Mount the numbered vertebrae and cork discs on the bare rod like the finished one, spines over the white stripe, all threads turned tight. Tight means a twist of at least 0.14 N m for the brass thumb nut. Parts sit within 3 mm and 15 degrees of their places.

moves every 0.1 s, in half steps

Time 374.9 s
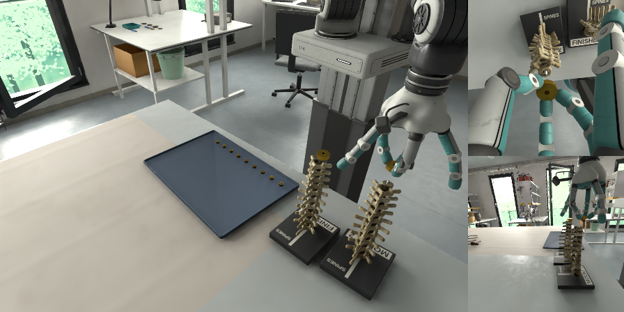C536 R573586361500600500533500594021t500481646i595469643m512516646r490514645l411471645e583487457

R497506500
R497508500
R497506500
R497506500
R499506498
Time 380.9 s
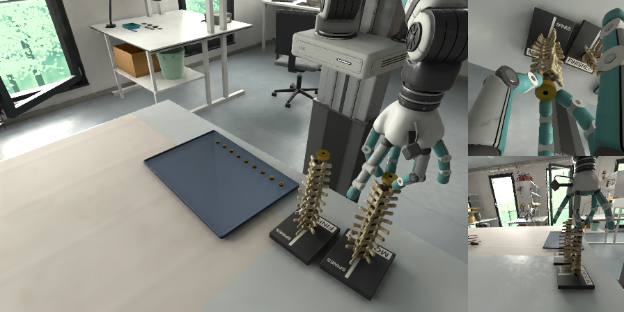C536 R572591360500600500479500598025t500479646i595469643m512517646r488516646l412471645e582491455

R500498503500450500500t500497500i502499499m503502500r498503500l496499498
R501496504500426500500t500495500m503504500r496505499
R503496503498408501500i504499497m502503500r497504499l496499498
R503496503497400500500i508497494r498503500l490497495
R501498504500396500500i506498496m501501501r499502501l486496492
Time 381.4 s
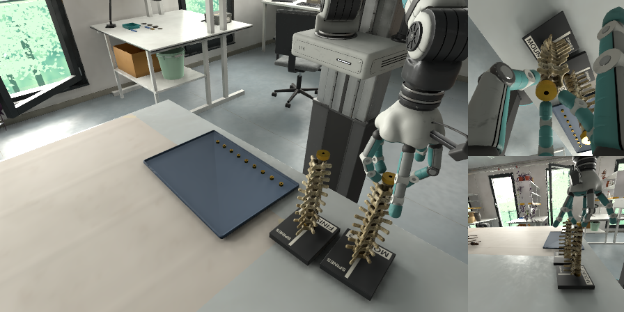C536 R572591360500600500422500562034t500474646i596469642m515520646r485520646l407469642e582491455

R498498504500396500500i512496491m501501501l484495490
R500498503500396500500i509497493l487496491
R500496503500398500500m500501500l492497493
R503498503500398500500i505498495l496499496
R503498503500396500500i506498494l498499497
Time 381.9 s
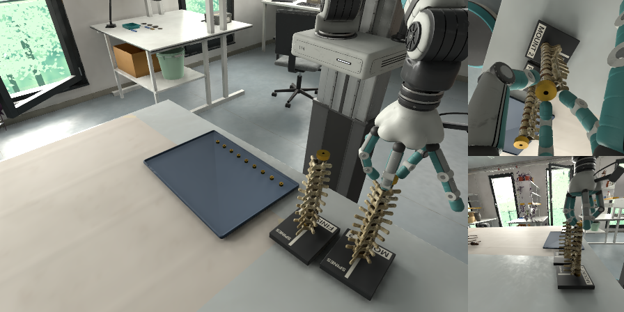C536 R572591360500600500408500461036t500474646i608465633m515521647r485521647l391465633e582491455

R501498504500396500500l498499498
R501496504500396500500l498499498
R500496503500398500500
R500498503500398500500l496499496
R501498504500396500500
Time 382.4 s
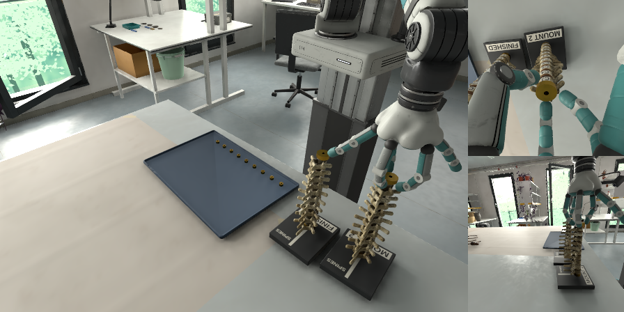C536 R572591360500600500480500402036t500474646i613463629m515521647r485521647l392465633e582491455

R501498504500396500500l496499496
R501496504500396500500
R500498503500398500500
R500498503498398501500
R500498503498396501500l494498494
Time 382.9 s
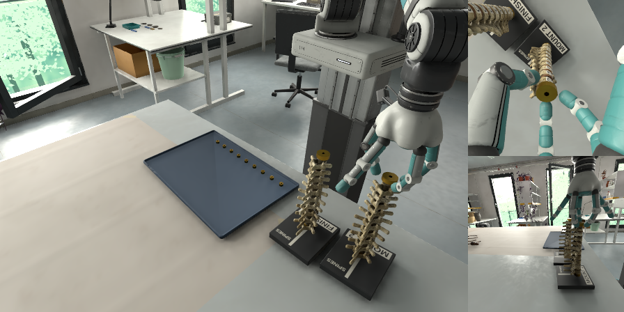C536 R572591360500600500570500429036t500474646i613463629m515521647r485521647l392465633e582491455

R503496503500396500500
R501496504500398500500l496499496
R501498504500398500500l496499496
R501498504500396500500
R501498504500396500500l496499496
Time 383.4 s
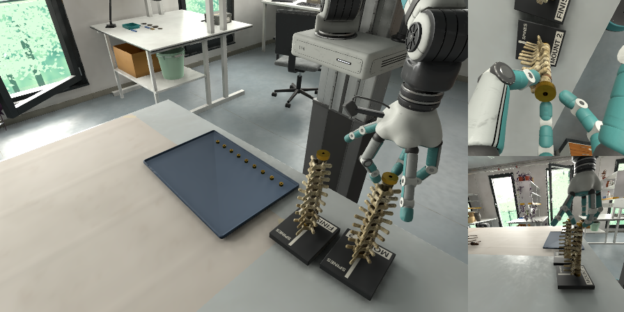C536 R572591360500600500598500518036t500474646i613463629m515521647r485521647l390465632e582491455

R500496503498396501500
R500496503498398501500
R503498503500398500500m500499500l497499497
R501498504500408500500t500503501m498497500r502497500
R501498504500424500500t500504501m497496500r503496500
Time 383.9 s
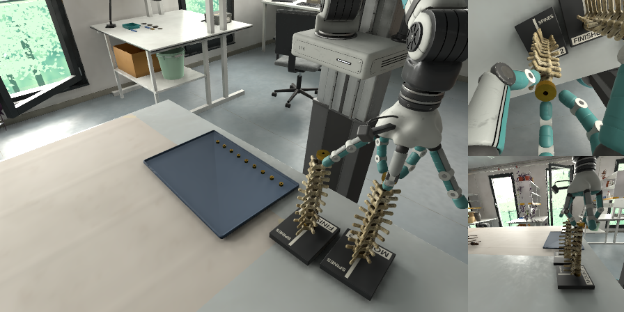C536 R572591360500600500552500585035t500474646i613463629m515521647r485521647l390465632e582491455

R500496503500452500500t500504500m497496500
Rt500506500m497496500r503496500
Rt500502500m499499500r501499500
R501498504500500500500t500507497i499501502m496495497r504495497l498499498
Rt500511494i496502504m494492495r506492495l502500501
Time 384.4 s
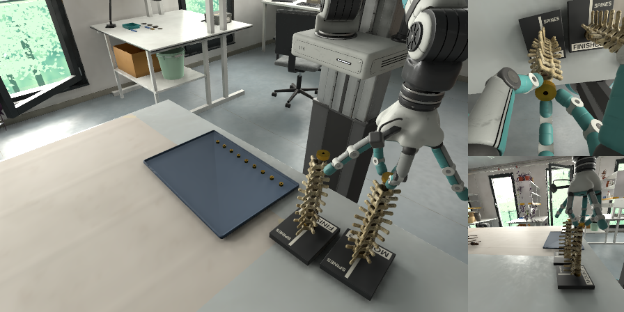C536 R572591360500600500533500594023t500481646i613463629m512516646r488516646l391465633e582491455

Rt500508496i494502505m496495497r504494497l505501504
R501496504500516500500t500509495i494502505m496494496r505494496l506502505
R501496504500538500500i494502505r505493496l504501503
R501496504498564501500i494502505m495494496l503501502
R501496504498586501500t500510495i494502505
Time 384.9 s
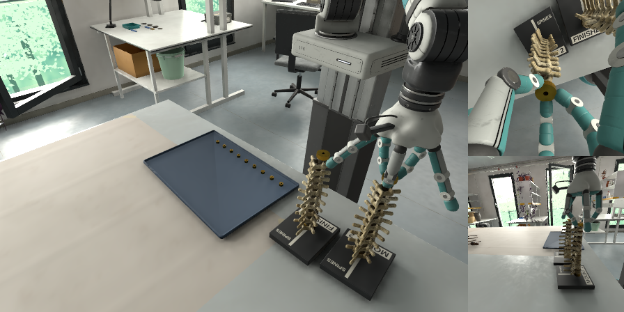C536 R572591360499600500564500577022t500481646i604467637m512515645r489516646l401468640e582491455

R501496504500598500500t500511494i494502504m493493496r505491495
R500496503499602498500t500513493i493502504m492492495r506490494
R500496503500604500500t500515492i494502504m492491494r507489494
R501496504500604500500t500514492i493502504l497499498
R501498504500602500500i494502503
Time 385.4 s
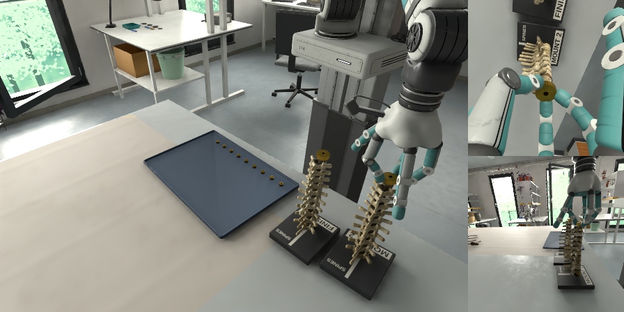C536 R572591360500600500600500492021t500482646i595469643m511515646r489516646l403468642e582491455

R501496504500602500500t500513493i496501502
R501496504500602500500i497501501
R501498504500602500500i497501501l499500499
R501496504500602500500t500512493m492492494
R501496504500604500500r507490494
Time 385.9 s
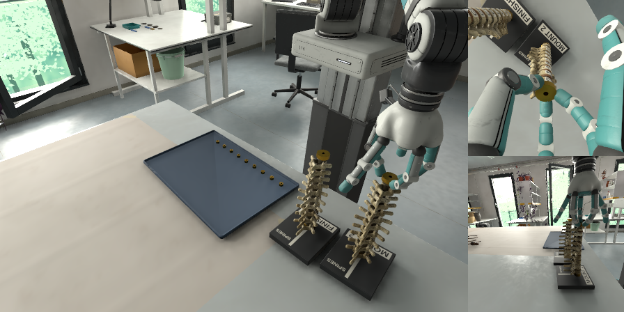C536 R572591360500600500550500414021t500482646i589471645m511515646r489516646l404469642e582491455

R500498503500604500500
R500498503500602500500
R501496504500602500500
R501496504500602500500
R501498504500602500500
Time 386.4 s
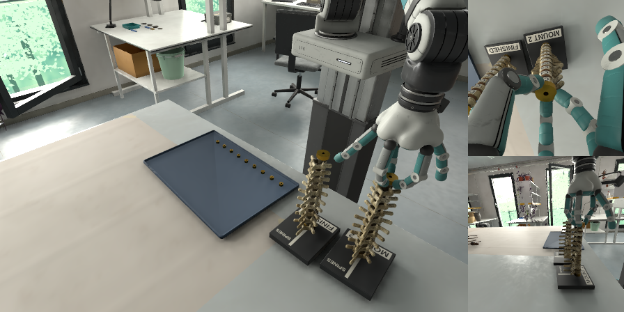C536 R572591360500600500467500406021t500482646i589471645m511515646r489516646l405469643e582491455

R501498504500604500500
R501496504500604500500
R500496506500602500500
R500498506500602500500
R501498504500602500500
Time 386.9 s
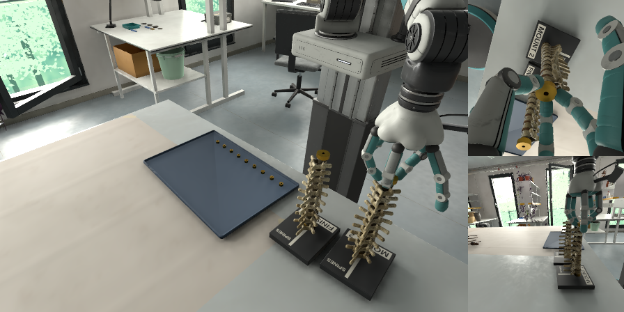C536 R572591360500600500401500483021t500482646i589471645m511515646r489516646l405469643e582491455

R501498504500602500500
R501498504500604500500
R501498504500604500500
R501496504500602500500
R501496504498602501500
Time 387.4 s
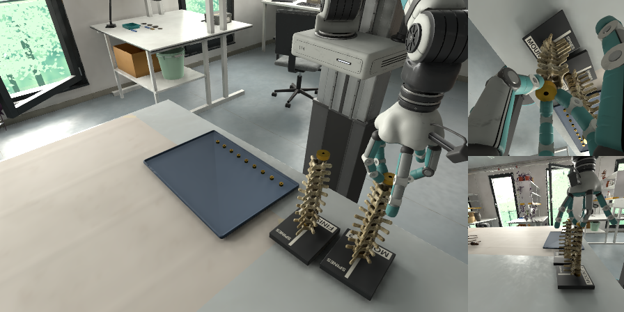C536 R572591360500600500424500565021t500482646i589471645m512515646r489516646l405469643e582491455

R501498504498602501500
R501498504500590500500
R501498504500574500500m491492494r506489493
R501496504500546500500
R501496504500518500500
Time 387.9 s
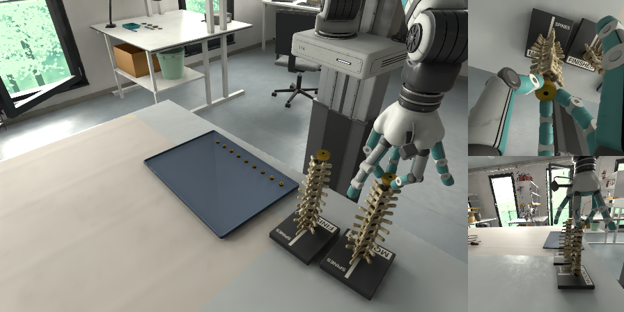C536 R572591360500600500488500599021t500482646i589471645m511515645r489515646l405469643e582491455

Rt500512494m492493495r505491495
Rt500509496m493495497r504493496
Rt500508496m494496497
Rt500504498m497498498r502497498l498499499
R501496504500496500500t500500499m500500499r501500500l499500500
R500496503500492500500r500501500
R500498503500488500500t500500499m500501500
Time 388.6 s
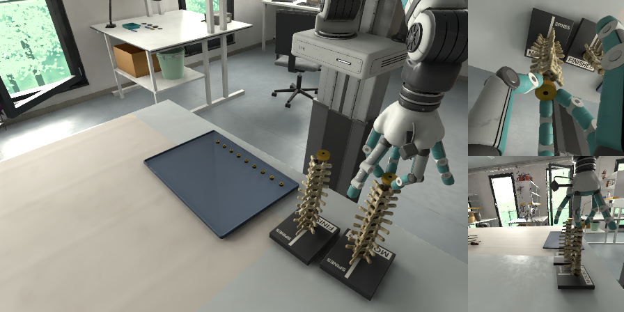C536 R572591360500600500486500599023t500480646i589471645m512515646r488516646l404469643e582491455

R501498504500476500500t500499500m501501500r499501500
R501496504500458500500t500498500i504499498m502502500r499502500l496498497
R500496503499434498500t500495500m503504500r497504500
R500498503499412498500t500495500m502503500
R501498504498400501500t500497500i506498497l494498496
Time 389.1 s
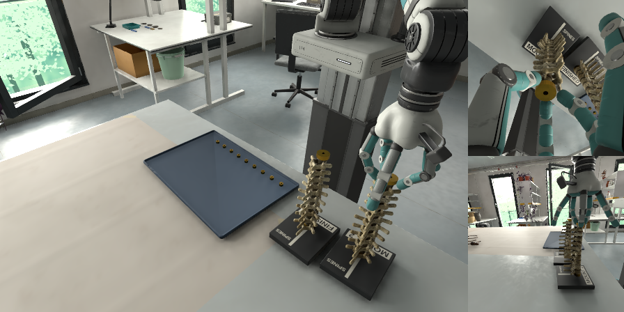C536 R572591360501600500440500580032t500475646i592470643m514519646r486519646l405469643e582491455

R501498504498396501500i512496493m501502500l492498494
R501496504500396500500i515495490m501502500r499501500l487496491
R500498503500396500500t500499500i514495490m501502501l490497492
R500498503500396500500l486495488
R501498504500398500500i506498495
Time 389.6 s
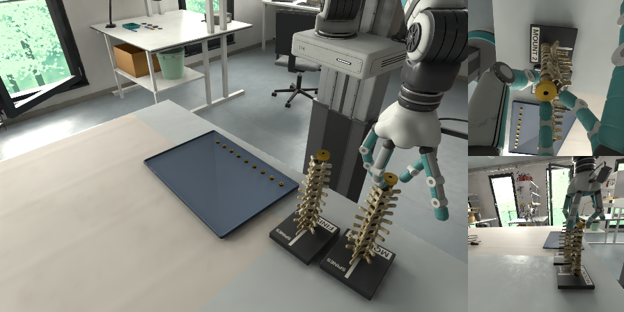C536 R572591360500600500400500495036t500474646i609465633m515521646r484521646l397466637e582491455

R501498504500398500500i504499497
R501496504500396500500l494498495
R500496503500396500500l495499495
R500498503500398500500l497499498
R501498504500398500500l496499496
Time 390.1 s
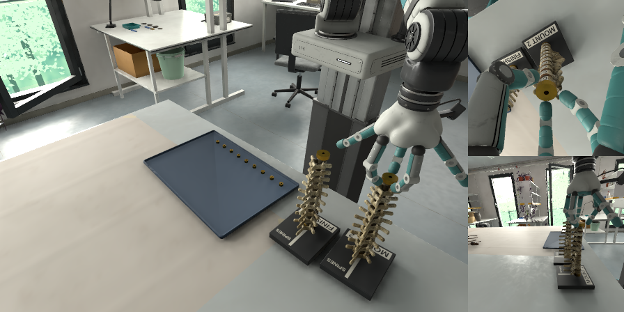C536 R572591360500600500440500420037t500473646i613464629m516522647r484521646l390464632e582491455

R501498504500396500500
R501496504500396500500l498499498
R500498503500396500500
R501498502500396500500
R503498503500398500500
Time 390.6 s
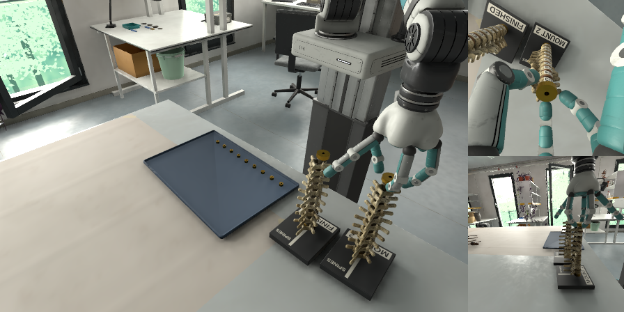C536 R572591360500600500533500405037t500473646i613464629m516522647r484521646l387463629e582491455

R501496504498398501500
R500496503498396501500
R501496504500396500500
R501498504500398500500
R500498503500398500500
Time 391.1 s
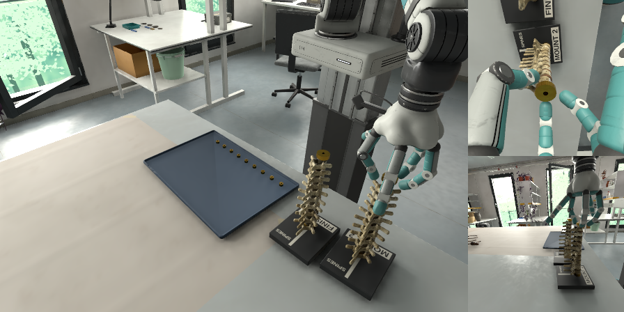C536 R572591360500600500598500483037t500473646i613464629m516522647r484521646l387463629e582491455

R500498503500396500500
R501498504500396500500
R501496504500396500500
R501496504500398500500
R500498503500404500500t500502500m498497500r502498500
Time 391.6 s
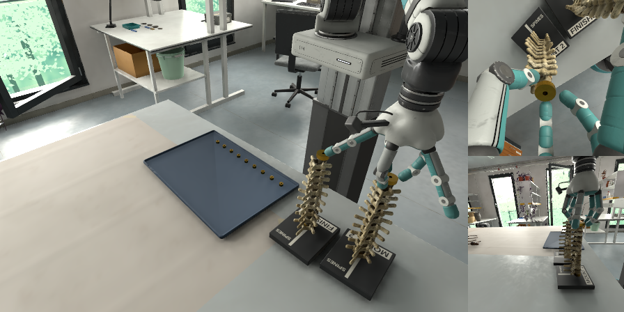C536 R572591360500600501570500572037t500473646i613464629m516522647r484521646l387463629e582491455

R500498503498418501500t500505500m497496500r503497500
R501498504497444500500t500509500m497496500
R501496504499474498500t500504501m497496500r503497501
Rt500504500m497496500r502496500
Rt500499500r503496500
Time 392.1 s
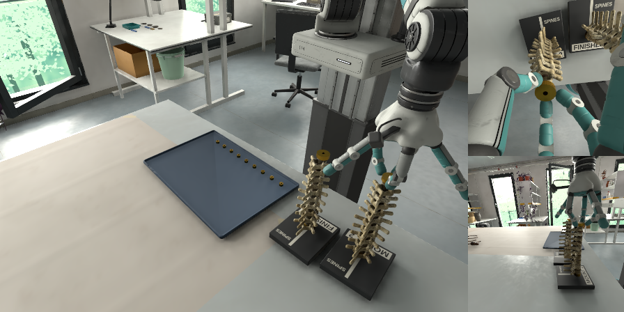C536 R572591360500600500533500594026t500479647i613464629m512517647r488518647l387463629e582491455

Rt500505498m498498498r501497498
R503498503500510500500t500510495i497501503m496494496r504494496l503501503
R503498503500530500500t500514493i494502506m494492494r506492494l506502505
R501498504500554500500i493502506
R501496504500580500500t500514493i493502506m493491494r505490494l506502505
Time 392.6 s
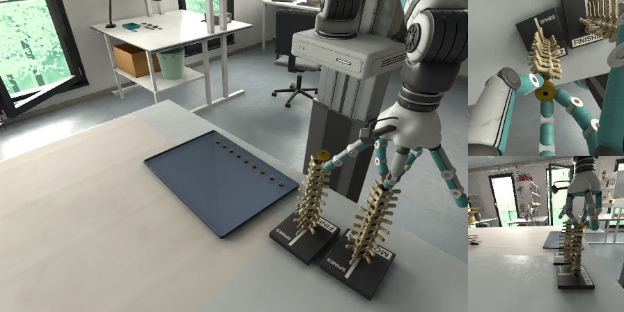C536 R572591360500600500553500585022t500481646i608465634m511515646r490517646l392465634e582491455

R501496504500596500500i494502505m492491494r505489494l506502505
R500496503500602500500t500514492i494502505l506502505
R500496503500604500500l506502504
R500496503500604500500l506502504
R500496503500602500500
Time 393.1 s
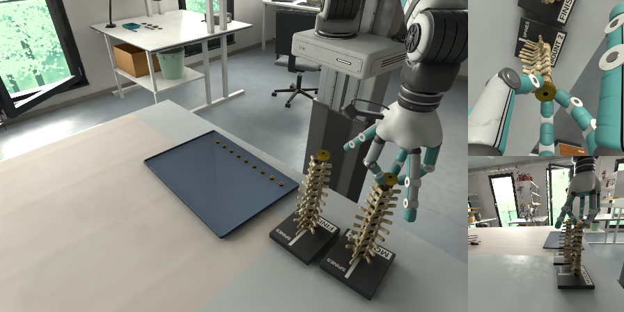C536 R572591360500600500600500507022t500482646i601467639m511515646r490517646l401467640e582491455

R500496503500602500500r505488494l505502503
R500496503500602500500
R500496503500602500500
R500498503500604500500r504488494l504501502
R500498503500604500500
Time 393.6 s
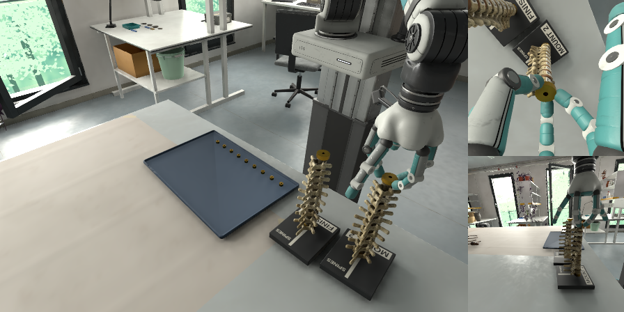C536 R572592360500600500563500422022t500482646i600468640m511515646r490517646l406469643e582491455

R500496503500602500500
R500496503500602500500t500513493l503501501
R498498504498602501500
R498498504498602501500
R498496504500604500500m492491494l501501501
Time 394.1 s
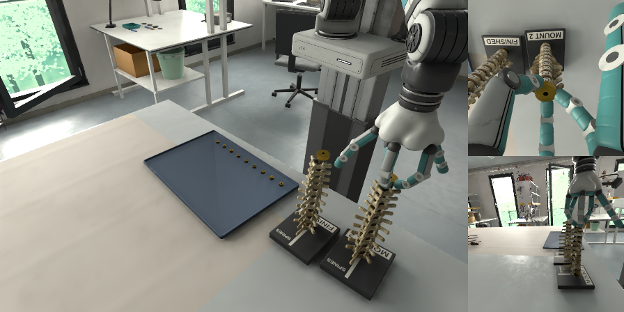C536 R572592360500600500482500402022t500482646i600468640m511515646r490517646l410470645e582491455

R498498504500604500500
R498498504500602500500
R498496504500602500500
R500498506500602500500
R500498506500602500500
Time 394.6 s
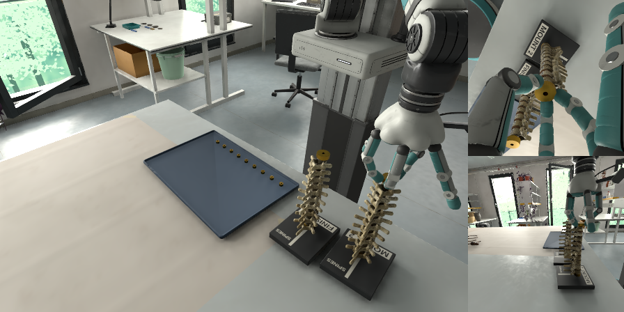C536 R572592359500600500405500468022t500482646i600468640m511515646r489517646l411471645e582491455

R500498506500604500500
R500498506500604500500
R500498506500602500500m492492495r503488494
R500498506500602500500
R501498507500602500500
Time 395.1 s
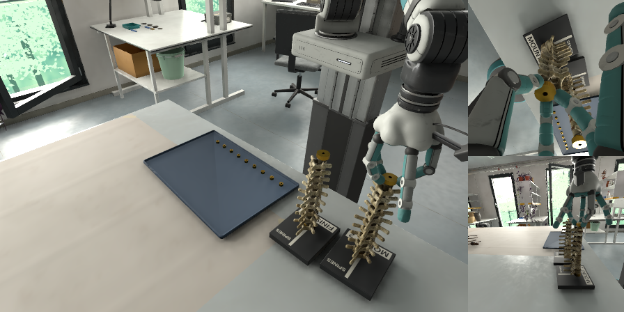C536 R572592359500600500415500552022t500481646i600468640m510515646r489516646l411471645e582491455

R501498507500602500500
R502498506500596500500
R502498506500580500500
R502498506500554500500m494492495
R502498506500526500500
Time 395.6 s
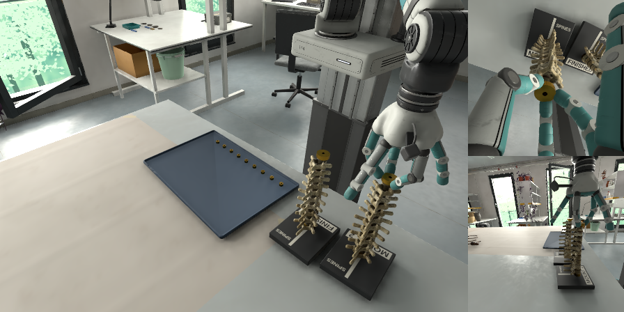C536 R571592360500600500485500599021t500481646i600468640m510515646r488516646l411471645e582491455

hold
hold
R501498504500496500500t500510495m495494496r503491496
R504498505500494500500t500504498m498498498r501497498
R504498505500490500500t500499500m501500500r500501500
